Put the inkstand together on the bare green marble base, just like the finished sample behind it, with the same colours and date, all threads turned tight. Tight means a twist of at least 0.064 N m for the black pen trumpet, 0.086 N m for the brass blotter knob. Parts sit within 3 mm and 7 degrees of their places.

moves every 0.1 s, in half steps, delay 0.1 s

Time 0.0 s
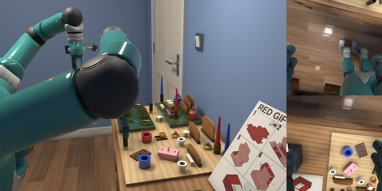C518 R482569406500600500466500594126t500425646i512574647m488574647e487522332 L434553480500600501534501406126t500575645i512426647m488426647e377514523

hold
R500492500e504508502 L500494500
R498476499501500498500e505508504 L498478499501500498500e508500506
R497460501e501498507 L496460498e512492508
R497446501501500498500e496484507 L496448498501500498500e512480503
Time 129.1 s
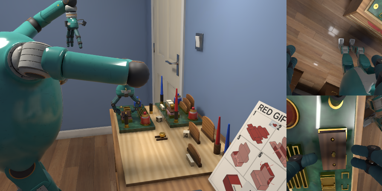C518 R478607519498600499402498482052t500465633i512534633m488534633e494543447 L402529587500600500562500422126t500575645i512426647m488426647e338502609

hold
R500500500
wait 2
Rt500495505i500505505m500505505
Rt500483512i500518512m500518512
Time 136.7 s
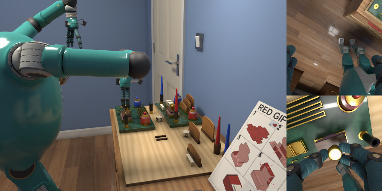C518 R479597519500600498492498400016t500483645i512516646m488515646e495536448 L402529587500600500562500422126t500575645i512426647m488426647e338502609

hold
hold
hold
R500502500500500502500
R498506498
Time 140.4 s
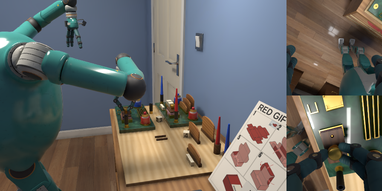C518 R477602519500600500599500489016t500482645i512515646m488515646e491555448 L402529587500600500562500422126t500575645i512426647m488426647e338502609

R500502500500608500500
R502500502500600500500e494514503
R502500502500562500500
R500500502500522500500
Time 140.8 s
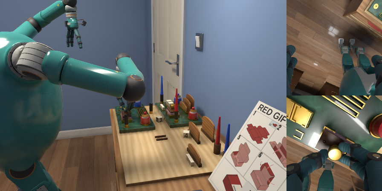C518 R478602520500600500562500421016t500482645i512515646m488515646e490556448 L402529587500600500562500422126t500575645i512426647m488426647e338502609

hold
hold
Rt500508497i500494498m500495499
R500502500500492500500t500503499i500498499m500498499
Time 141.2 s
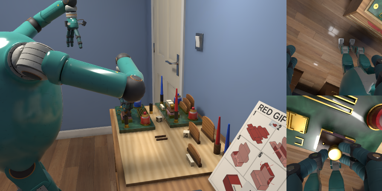C518 R478602520500600500554500416016t500482645i512515646m488515646e490557448 L402529587500600500562500422126t500575645i512426647m488426647e338502609

R500502500500454500500t500499500i500501500m500501500
R500500500500412500500t500498500i500502500m500502500
R500500498500394500500t500496500i500503500m500503500
R500502498502392500500t500496500i500504500m500504500
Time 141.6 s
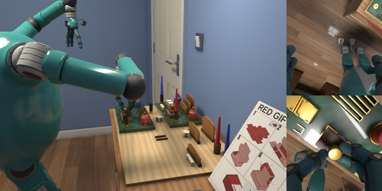C518 R477602520500600500585500447020t500481645i512517646m488517646e491555448 L402529587500600500562500422126t500575645i512426647m488426647e338502609

R500500498500390500500
R498500498500390500500t500499500i500503500m500503500
R500500498500390500500t500499500i500502500e508478497
R502500498500390500500i500502500m500502500
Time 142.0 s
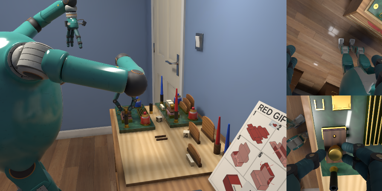C518 R477602519500600500596500526026t500477645i512521646m488521646e492551447 L402529587500600500562500422126t500575645i512426647m488426647e338502609

R502500498500390500500
R500500500500390500500
R502500500500390500500
R502500500500390502500
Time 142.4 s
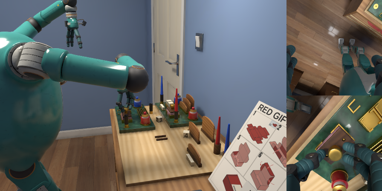C518 R478602519501600500545500589029t500477645i512522646m488522646e493548447 L402529587500600500562500422126t500575645i512426647m488426647e338502609

R502500498500392502500
R502500500500390500500
R502500500502390500500e504482501
R502500502500390500500
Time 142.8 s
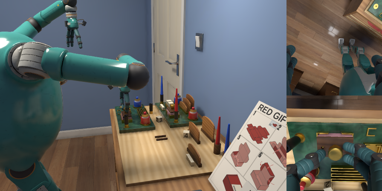C518 R478602519500600500465500594029t500477645i512523646m488522646e494545447 L402529587500600500562500422126t500575645i512426647m488426647e338502609

R502498502500390500500
R500500502500392500500
R500500500502392500500
R500500502502390500500
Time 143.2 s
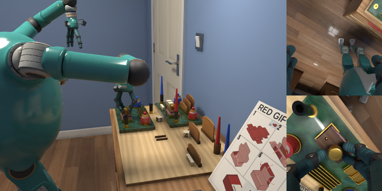C518 R478602519500600500408500539029t500477645i512523646m488522646e494542447 L402529587500600500562500422126t500575645i512426647m488426647e338502609

R500500502500390500500
R498500502500390500500
R498500502500390500500e500484502
R500500500500390500500
